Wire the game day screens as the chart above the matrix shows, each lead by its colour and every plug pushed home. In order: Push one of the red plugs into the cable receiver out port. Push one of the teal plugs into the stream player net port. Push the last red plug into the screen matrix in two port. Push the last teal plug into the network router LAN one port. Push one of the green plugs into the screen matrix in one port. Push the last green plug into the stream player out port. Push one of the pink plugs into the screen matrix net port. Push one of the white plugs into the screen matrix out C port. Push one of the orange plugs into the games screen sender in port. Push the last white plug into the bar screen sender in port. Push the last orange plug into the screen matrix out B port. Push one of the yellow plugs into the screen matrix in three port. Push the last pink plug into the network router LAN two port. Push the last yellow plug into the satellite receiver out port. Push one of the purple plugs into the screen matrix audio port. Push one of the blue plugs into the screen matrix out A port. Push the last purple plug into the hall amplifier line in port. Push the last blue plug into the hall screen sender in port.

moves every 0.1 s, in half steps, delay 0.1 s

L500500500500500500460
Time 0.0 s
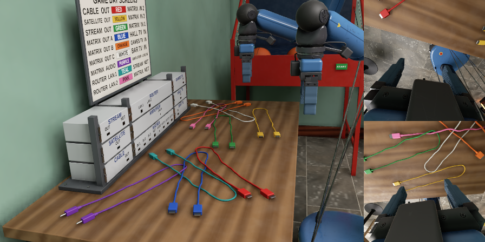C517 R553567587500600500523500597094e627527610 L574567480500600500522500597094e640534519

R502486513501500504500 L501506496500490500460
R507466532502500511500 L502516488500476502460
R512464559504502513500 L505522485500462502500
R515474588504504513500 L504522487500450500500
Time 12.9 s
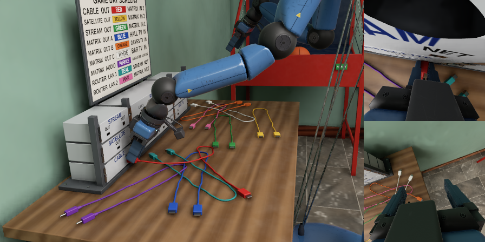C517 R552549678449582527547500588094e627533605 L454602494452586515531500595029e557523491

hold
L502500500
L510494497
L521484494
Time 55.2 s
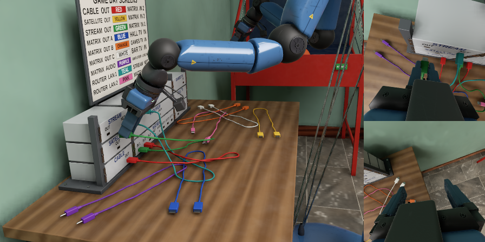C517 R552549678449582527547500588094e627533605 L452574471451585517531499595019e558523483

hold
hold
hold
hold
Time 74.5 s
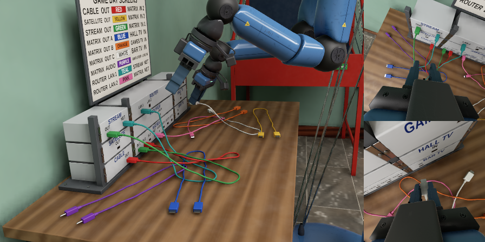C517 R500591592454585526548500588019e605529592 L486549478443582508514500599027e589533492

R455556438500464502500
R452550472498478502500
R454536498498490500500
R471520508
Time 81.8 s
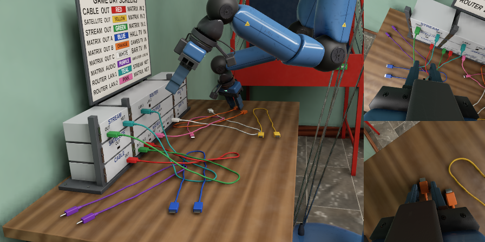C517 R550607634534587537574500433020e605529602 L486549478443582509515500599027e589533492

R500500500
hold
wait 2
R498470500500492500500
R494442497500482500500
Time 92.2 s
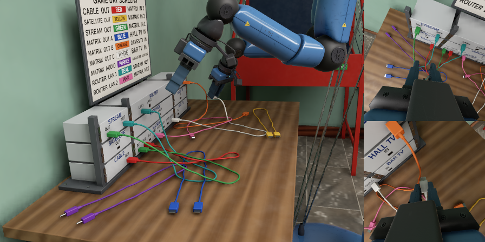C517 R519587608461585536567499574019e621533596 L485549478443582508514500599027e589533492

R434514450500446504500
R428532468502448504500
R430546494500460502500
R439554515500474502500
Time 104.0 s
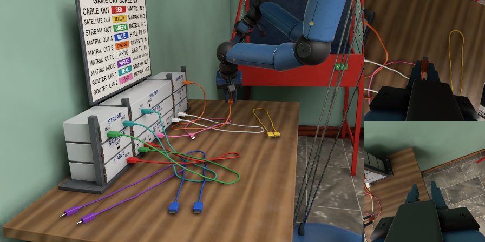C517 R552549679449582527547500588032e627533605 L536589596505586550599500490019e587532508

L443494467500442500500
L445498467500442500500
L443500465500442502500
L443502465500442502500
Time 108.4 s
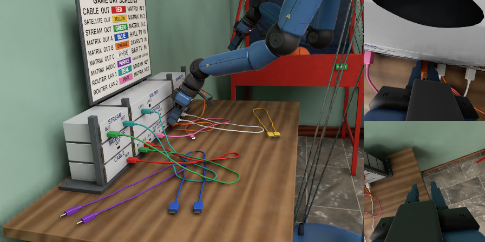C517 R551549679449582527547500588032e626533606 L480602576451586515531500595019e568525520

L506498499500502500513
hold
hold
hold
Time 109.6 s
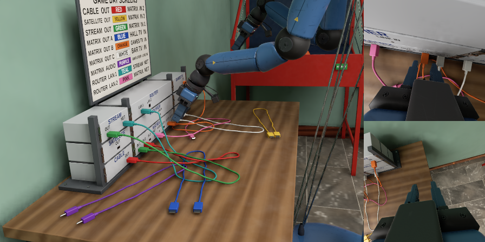C517 R554548659444581518530500595032e635534595 L488596573451586516531500595032e577529514

R514492387500444502500 L550438454
R511494395498440500500 L528434434502498502500
R508494400498438500500 L505434420502496504500
R508494404500438500500 L493434415500494504500
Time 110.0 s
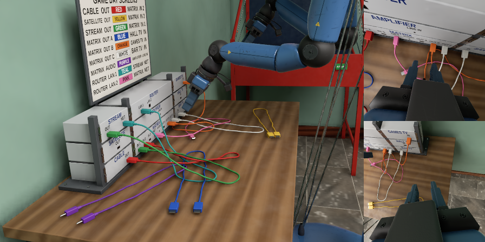C517 R557546635442581493487500599032e642533589 L495582560449584516530500596032e589533503

R508494408500440502500 L487434413499494506500
R510494410498442504500 L487434413501494506500
R512492411496442506500 L487432413501494506500
R510492410494442505500 L489432413501494506500
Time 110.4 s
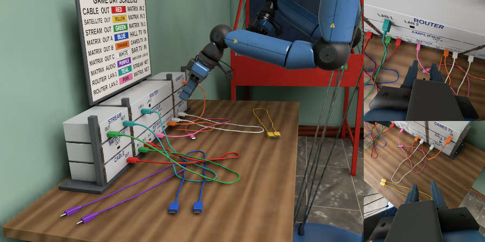C517 R559545615448579468446499584032e644533588 L493567541445582515526500597032e595534497

R510494410494442505500 L487432413501494508500
R510494410496444506500 L487434413501494508500
R510494407494446503500 L487434413499494508500
R510492403492450503500 L488434411499492506500
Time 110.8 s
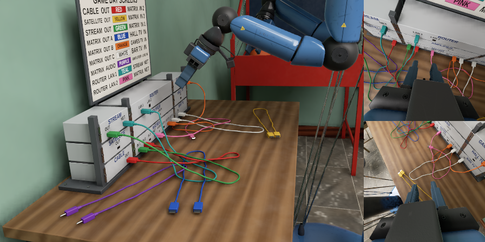C517 R561544595464576446417500555032e645533591 L490552522439578514522500598032e599534495

R511492399492454503500 L487432413501492506500
R511492391492452503500 L489432413501494506500
R512492387492450503500 L489432413499494506500
R511490389496454502500 L487432413499494506500
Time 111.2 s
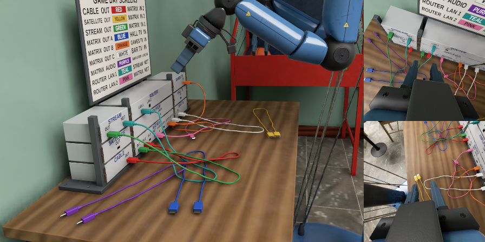C517 R564542572485572433402500522032e643533595 L488537503435575511517500599032e595534495

R511492397500460500500 L487434415499496506500
R507492414502470500500 L489438419500496504500
R506494434504482500500 L490442425500496502500
R503496462504492500500 L491450437
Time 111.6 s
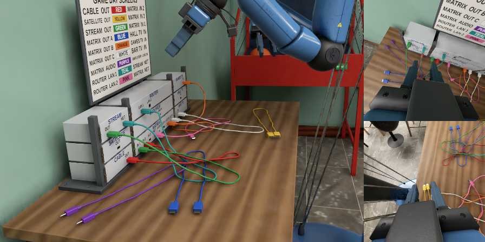C517 R566541553500574433400500499032e637534598 L486523485433573510515500599032e585533492

L494462451
L498478474
L499492492
R500500500
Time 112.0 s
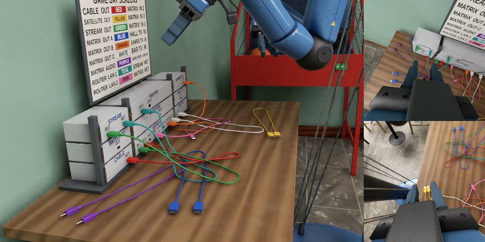C517 R566541551501574433400500498032e636534598 L485518478433573510514500599032e579531489

hold
hold
hold
hold
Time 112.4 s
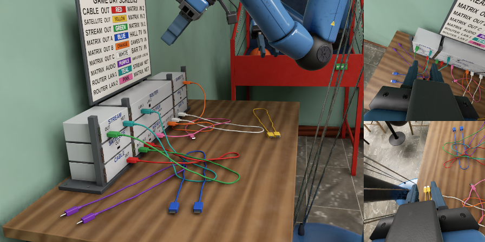C517 R566541551501574433400500498032e636534598 L485518478433573509514500599032e579531489

hold
L502498500
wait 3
R500502500 L500502498
R500510500e498510500 L500510500e502510500
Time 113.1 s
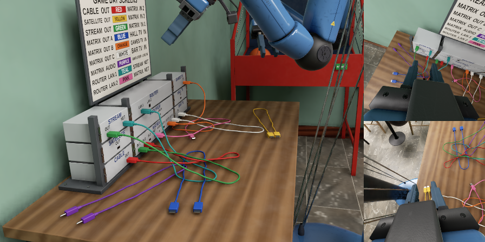C517 R566541551501574433400499498032e636534598 L485518478433573509514500599032e579531489

R500520500e498522500 L500522500e500522500
R500530500e498534500 L500532500e498534500
R500538500e500540500 L500538500e500540500
R500548500e502542500 L500546500e506542501
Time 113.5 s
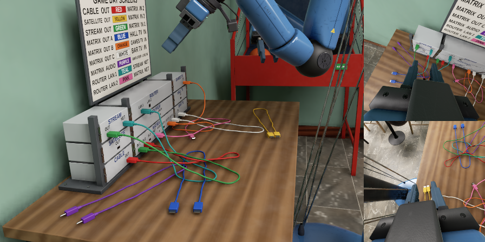C517 R566546551501574433400500498032e636538598 L485524478433573509514500599032e579536489

R500550500e504540500 L500550500e508542503
R502544500e502540500 L500544500e504540500
R502540500e500540500 L500538500e500540500
R500540500e498540500 L500538500e500540500
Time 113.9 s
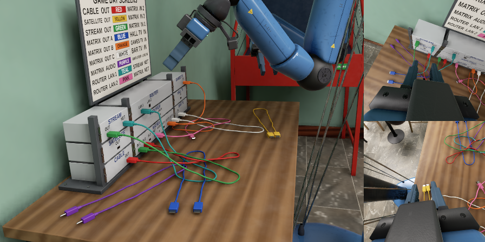C517 R566558551501574433400500498032e637549598 L485535478433573509514500599032e580547489

R500540500e498540500 L500540500e502540500
R500538500e498540500 L500540500e500540500
R500538500e498540500 L500540500e500540500
R500540500e498540500 L500540500e502540500
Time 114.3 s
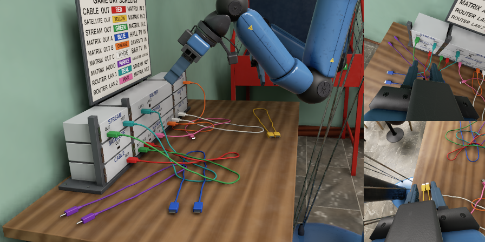C517 R566566551501574433400500498032e637556598 L485543478433573509514500599032e580554489

R500538500e498540500 L500538500e500540500
R500538500e498540500 L500538500e500540500
R500540500e498540500 L500538500e500540500
R500540500e498540500 L500538500e500540500
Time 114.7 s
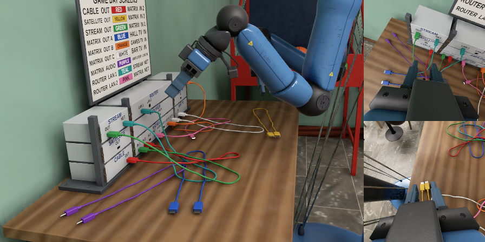C517 R566576551501574433400500498032e637567598 L485553478433573509514500599032e580565489

R500538500e500540500 L502538500e500540500
R500538500e498540500 L502538500e500540500
R500538500e498540500 L500538500e500540500
R502540500e500540500 L500538500e500540500
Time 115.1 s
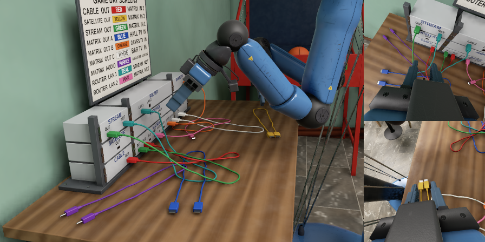C517 R566585551501574433400500498032e636576598 L485562478433573509514500599032e580574489

R502536500e498540500 L500536500e498540500
R500526500e492540499 L500528500e490538497
R500514500e492526499 L500514500e492524497
L500504500
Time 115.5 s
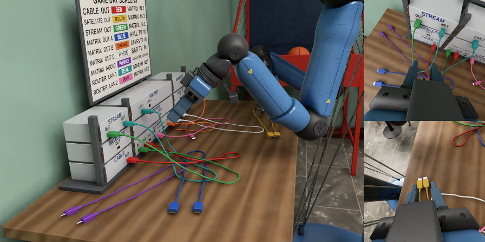C517 R566590551501574433400500498032e636584598 L485568478433573509514500599032e579581489

hold
hold
R500502500
hold
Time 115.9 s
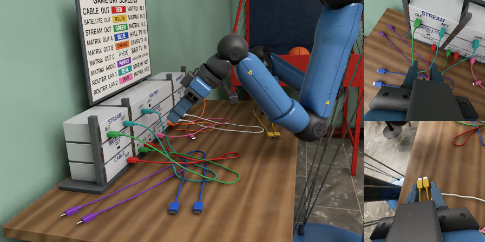C517 R566591551501574433400500498032e636584598 L485568478433573509514500599032e579581489

R500506502
R499522510
R499536512500500498500
R500540500
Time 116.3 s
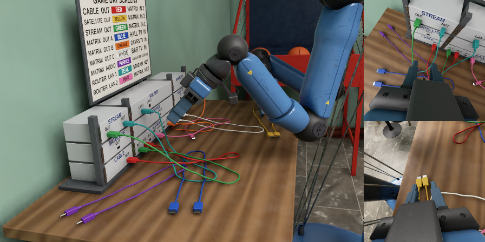C517 R565595553501574433400500498032e638584598 L485568478433573509514500599032e579581489

R501536490
R501520492
hold
hold
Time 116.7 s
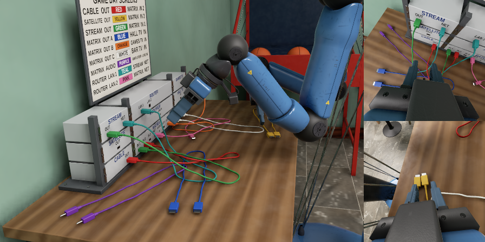C517 R566600551502574433400500498032e639584598 L485568478433573509514500599032e579581489

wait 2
R493512491
R486522481498502500500
R489524485
R496524496
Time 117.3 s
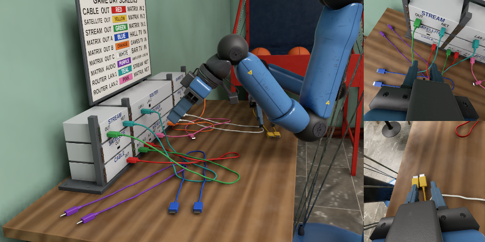C517 R564603549501574433400501499032e638584598 L485568478433573509514500599032e579581489

R500520500
R502512500
R508506501
R514502501
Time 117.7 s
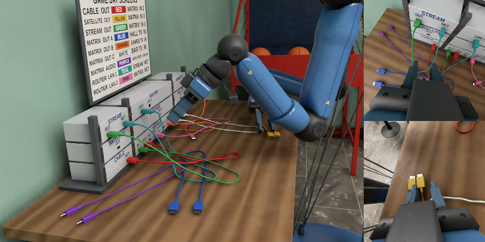C517 R564607549501574433400501499032e640583598 L485568478433573509514500599032e579581489

R516500501
R516498499
R510498499
hold
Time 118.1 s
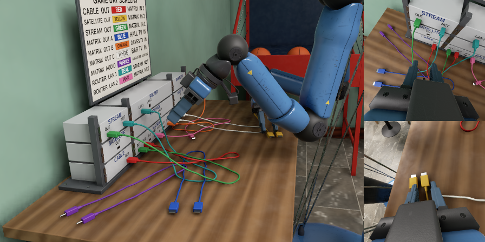C517 R567607549501574433400500499032e643583599 L485568478433573509514500599032e579581489

R492500495
R483500489
R487500485
R497502486
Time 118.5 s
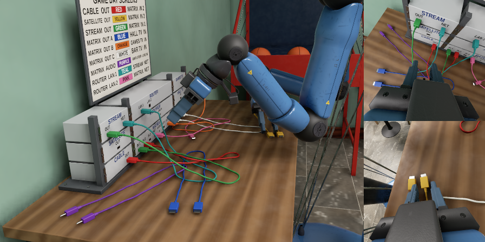C517 R565606547501574432400501499032e640583599 L485568478433573509514500599032e579581489

R501504484
R501500486502500500491
R503498492
R504498498500502500468
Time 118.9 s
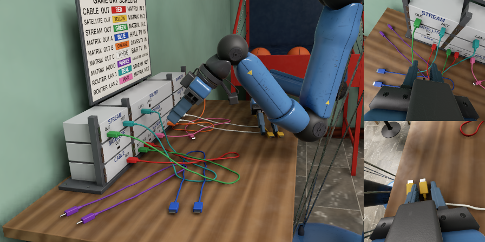C517 R565607544501574433400501499031e640583599 L485568478433573509514500599032e579581489

R504500500
hold
hold
hold
hold
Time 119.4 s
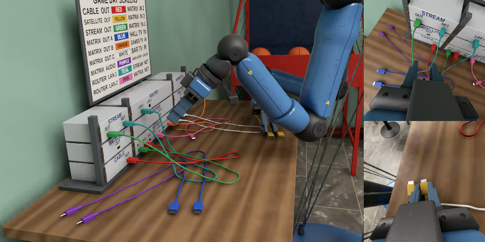C517 R565607544501574433400501500019e641583599 L485568478433573509514500599032e579581489

R496468500500504500500
R484436497500512500500
R451430490500530500500
R417442485500546500500
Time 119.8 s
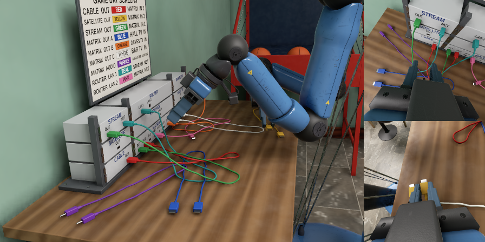C517 R560596543493574434401501512019e636584598 L485568478433573509514500599032e579581489

R405458484500552500500
R405472484498556502500
R409482484498558502500
R415490487500558502500
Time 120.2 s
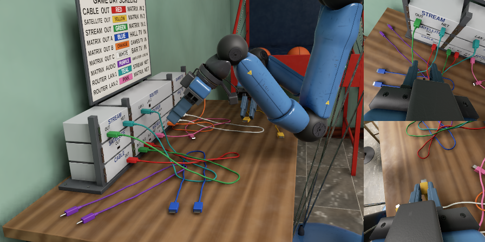C517 R540589539467574442414501551019e626584595 L485568478433573509514500599032e579581489

R419494487500558502500
R421496487500556502500
R421500487500556500500
R421502487500558500500
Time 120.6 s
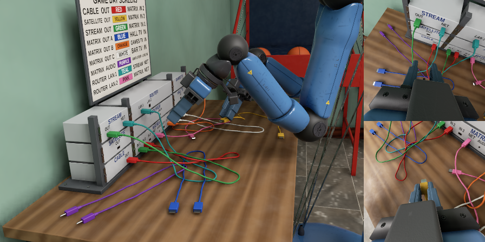C517 R524588537447574458439501579019e620583592 L485568478433573509514500599032e579581489

R419502487502558500500
R419504487502558500500
R417510487502556502500
R413514485502556502500
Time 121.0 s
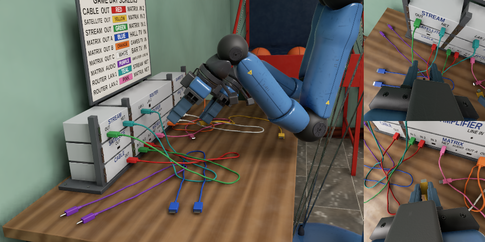C517 R504590534434574488483500599019e605577580 L485568478433573509514500599032e579581489

R409522484500556500500
R407528486500552500500
R410532492500544500500
R420536499500534500500
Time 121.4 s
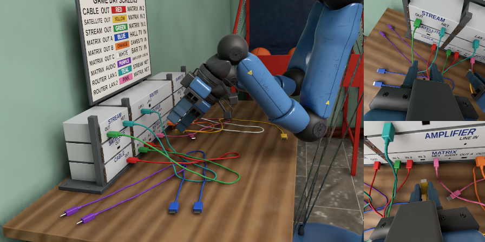C517 R486594531434574512519500598019e592569569 L485568478433573509514500599032e579581489

R435536509500520500500
R451530512
R473520510
hold
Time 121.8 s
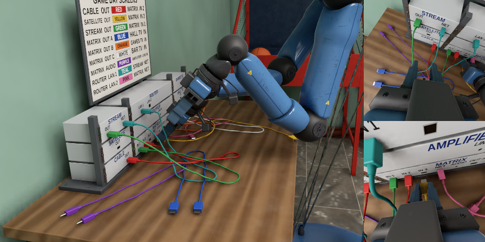C517 R472601532436574521531501595019e578556563 L485568478433573509514500599032e579581489

hold
hold
R491500507502500498500
R481500512 L500500500
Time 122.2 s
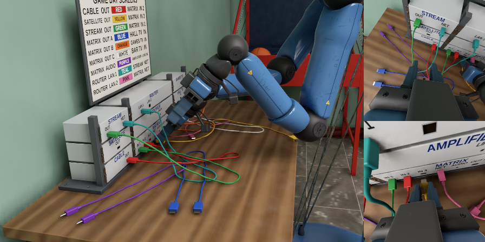C517 R471602533436574521531500595019e577555563 L485568478433573509514500599032e579581489

R481500508500500498500
R488502505
R490498503
R490498503
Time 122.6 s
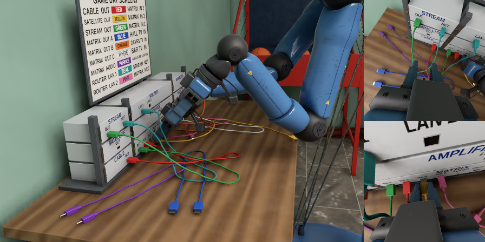C517 R468602534437575521531499595019e574553562 L485568478433573509514500599032e579581489

R488498505
R483498507
R479498506
R477498508
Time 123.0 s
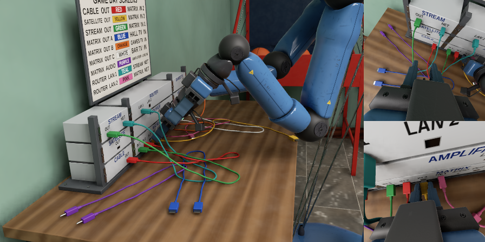C517 R468602534438576521531499595019e573551562 L486568478432573509514500599032e579581489

R473498510
R469498509
hold
hold
